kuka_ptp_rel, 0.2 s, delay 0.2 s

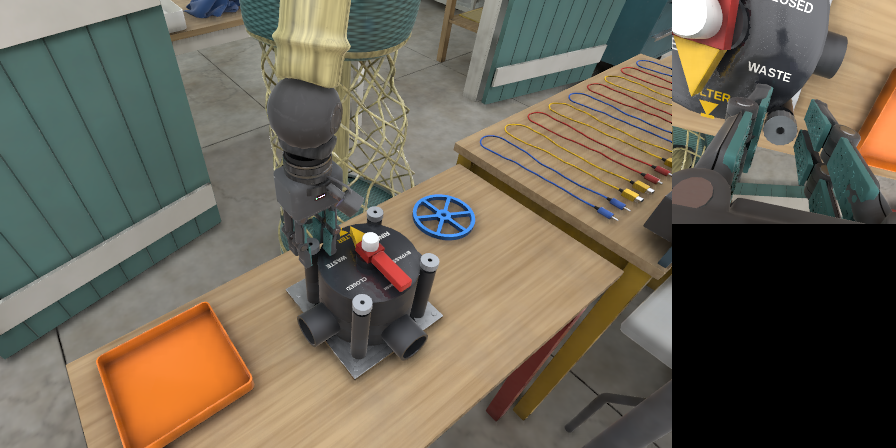R joints 141 27 -42 117 27 -20 -58, 445 -663 164, 0 -1 -100, -26 -97 1, 32. Torso joints 713. Camera 749 -975 645, -45 55 -71, 77 63 0

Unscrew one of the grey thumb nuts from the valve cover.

PTP_REL {A1 0.11, A2 0.05, A3 -0.05, A4 0.14, A5 -0.03, A6 0.14, A7 -0.07}
GRIP(16.3)
